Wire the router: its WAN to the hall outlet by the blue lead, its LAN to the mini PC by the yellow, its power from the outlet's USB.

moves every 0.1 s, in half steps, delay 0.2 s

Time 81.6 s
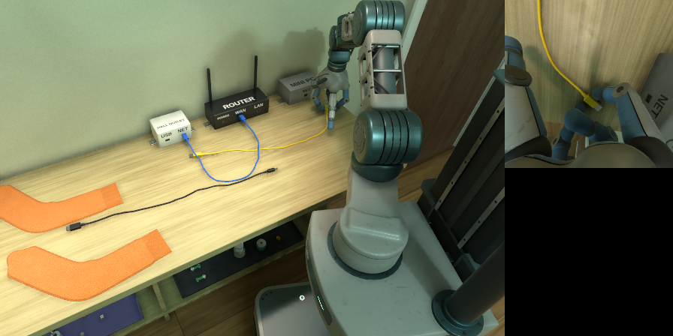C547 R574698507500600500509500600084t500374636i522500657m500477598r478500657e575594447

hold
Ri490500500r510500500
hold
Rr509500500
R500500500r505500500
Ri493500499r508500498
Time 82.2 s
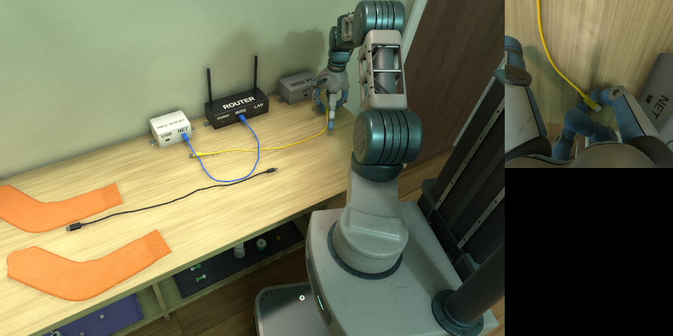C547 R574698507500600500509500600084t500374636i515500658m500477598r485500658e575594447

Ri490500497r510500497
Ri487500496r513500495
Ri485500493r514500493
Ri483500491r516500491
Ri485500491r515500491
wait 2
R500494500
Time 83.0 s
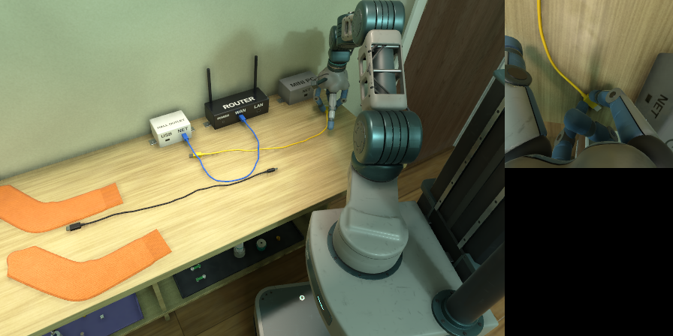C547 R574698507500600500509500600084t500374636i514500659m500477598r486500659e575594447

R500484500
R500472500
R500468500
R500478500
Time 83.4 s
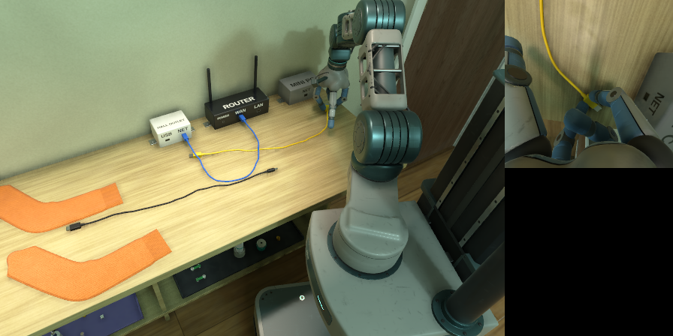C547 R574695507500600500509500600084t500374636i514500659m500477598r486500659e575592446

hold
hold
hold
R494496500500490500500
R487496501500476500500
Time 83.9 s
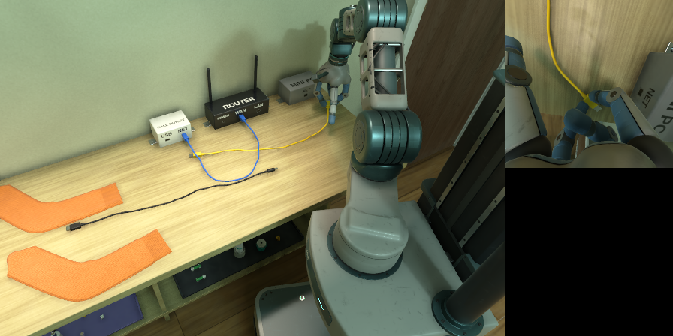C547 R574693507500600500509500600084t500374636i514500659m500477598r486500659e575591445

R479498500500464500500
R476502500499458499500
R474504501499456499500
R474504504500456500500
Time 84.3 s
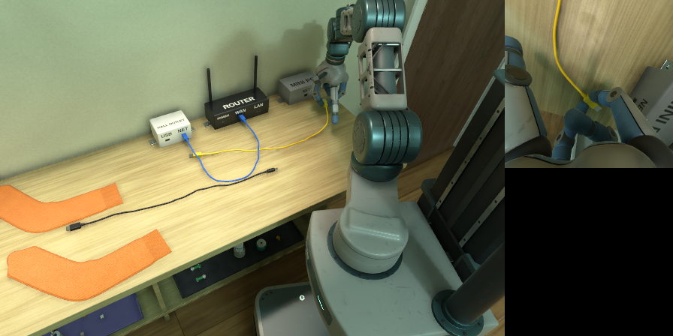C547 R570692507500600500485500599084t500374636i514500659m500477598r486500659e573591445

R471504510499456501500
R469504517499460501500
R471502528500476500500
R475500533
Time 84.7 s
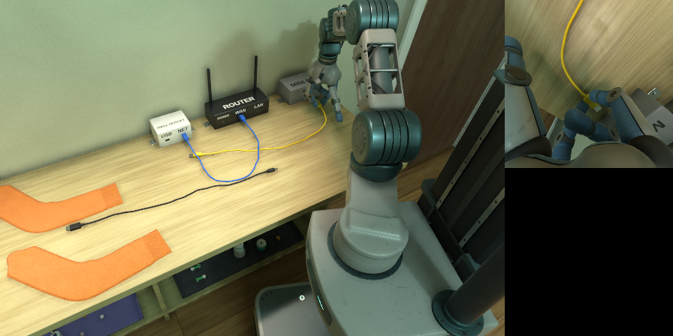C547 R565693509500600499458501591084t500374636i514500659m500477598r486500659e571593446

R486500523
hold
hold
hold
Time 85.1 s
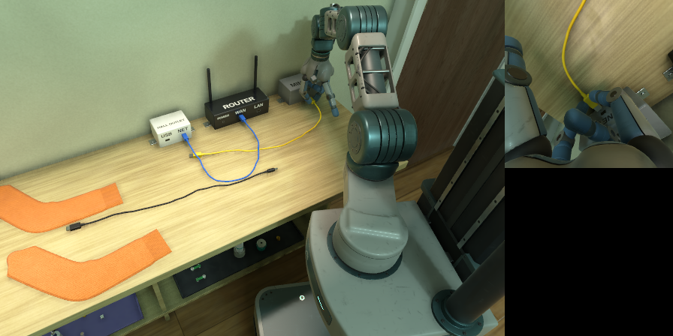C547 R561693514500600499452501588084t500374636i514500659m500477598r486500659e567598449

R497500505
R495500512500498500500
R494500514
R494500511
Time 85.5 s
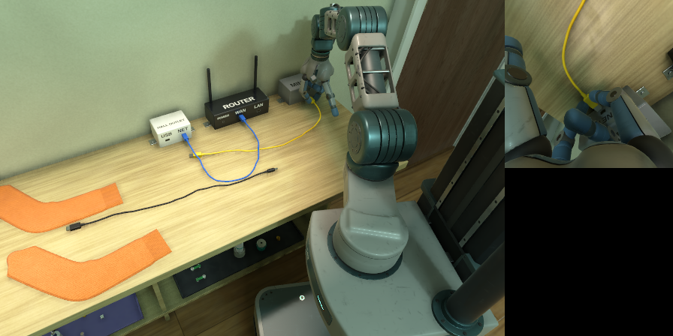C547 R560693516500600500451500587084t500374636i514500659m500477598r486500659e567599450

R494500511
R492500509
R491500514
R491500514503500500500
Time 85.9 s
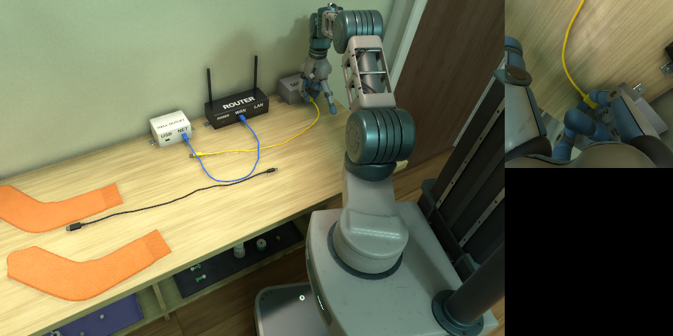C547 R559693518500600499451501587084t500374636i514500659m500477598r486500659e566602451

R494500508
R498498504
hold
hold
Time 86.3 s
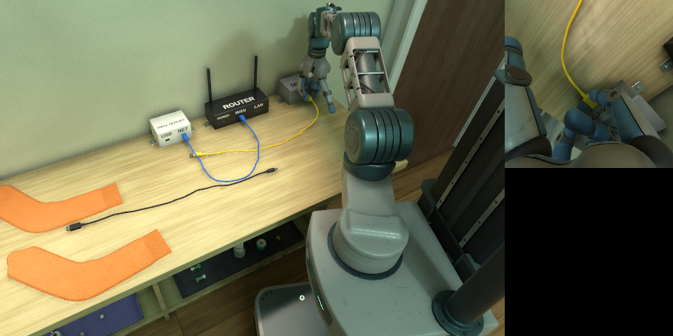C547 R559693519500600500452501587084t500374636i514500659m500477598r486500659e565603452

Ri503500500r497500500
Ri505500500r495500500
Ri506500500r494500500
hold
R501500499i500500499r499500500
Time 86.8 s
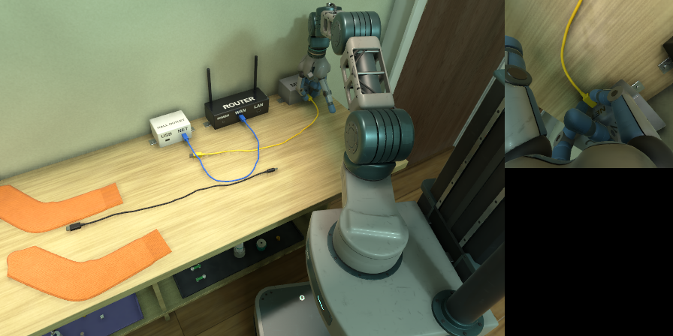C547 R558693519500600500451500587084t500374636i517500659m500477598r483500659e565602452

Rr501500499
Rr502500499
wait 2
R511506482515500508500e538462474
R520510466526500514500
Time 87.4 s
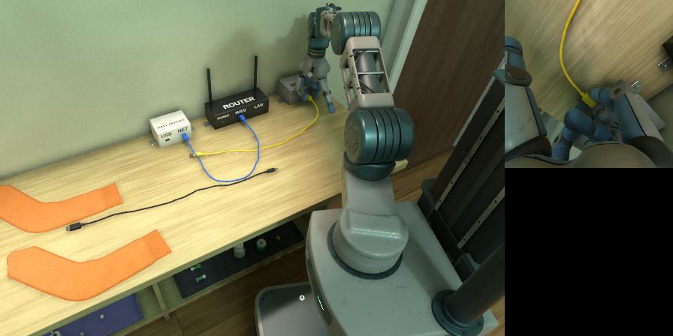C547 R558693519500600500451500587084t500374636i518500658m500477598r482500658e565602452

R520502469520500514500
R502500487
hold
R503500500
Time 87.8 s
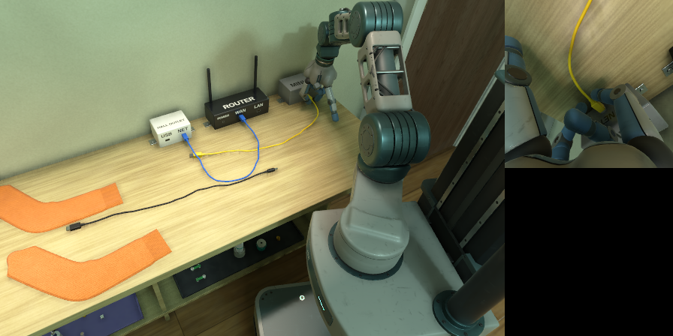C547 R561694514493599513452485586084t500374636i518500658m500477598r482500658e574593445

hold
hold
Ri489500498r511500498
hold
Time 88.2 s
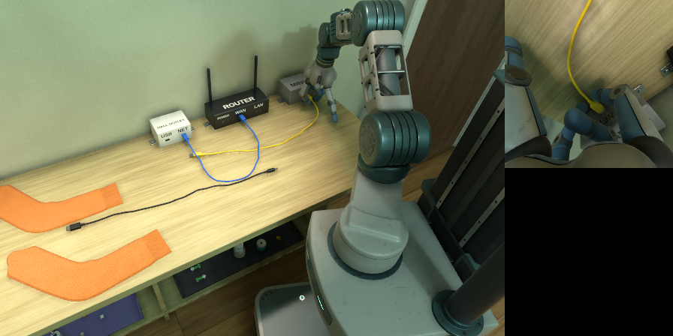C547 R561695515493599513452485586084t500374636i518500658m500477598r482500658e574593445

hold
Ri493500498
Ri490500497r507500498
Ri487500495r510500496
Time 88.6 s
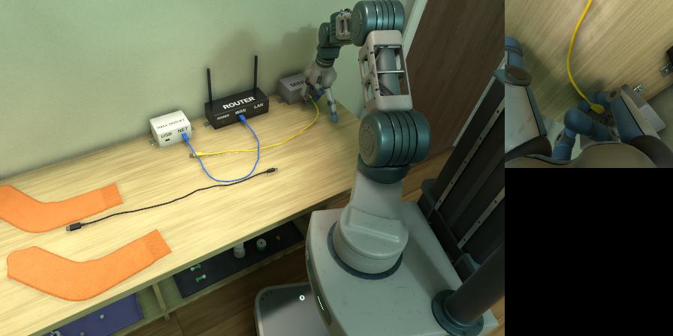C547 R561695515493599513452485586084t500374636i511500658m500477598r489500657e574593445

Ri485500493r513500494
Ri483500490r516500492
Ri484500490r518500489
Ri485500491r519500488
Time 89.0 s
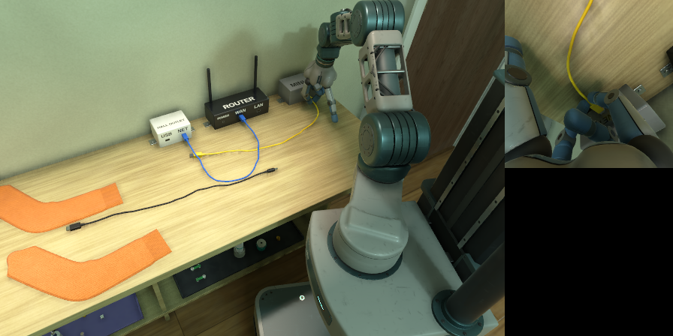C547 R561695514493599513452485586084t500374636i510500658m500477598r490500658e574593445

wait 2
R494500508
R488502516
R485502522
R480498526
R476496530i495500496r505500497
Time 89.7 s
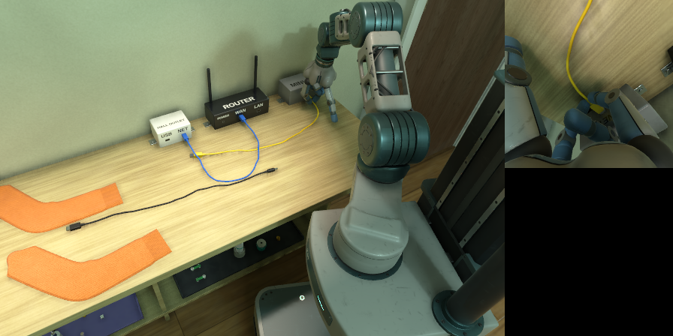C547 R561695515493599511452487587084t500374636i510500658m500477598r490500658e573594446

R474498531i492500494r507500495
R477498526i491500493r509500493
R479498524i487500492r511500493
R486498515i484500491r514500492
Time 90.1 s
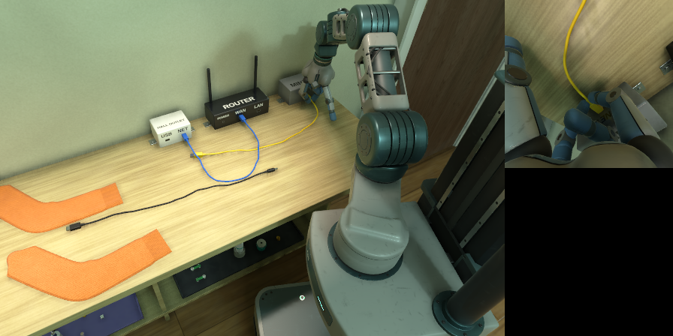C547 R560695516493599510453488587084t500374636i511500657m500477598r490500657e572596447

R494498505i484500492r516500492
R500498500
R502498496
R502500496i496500499r503500499
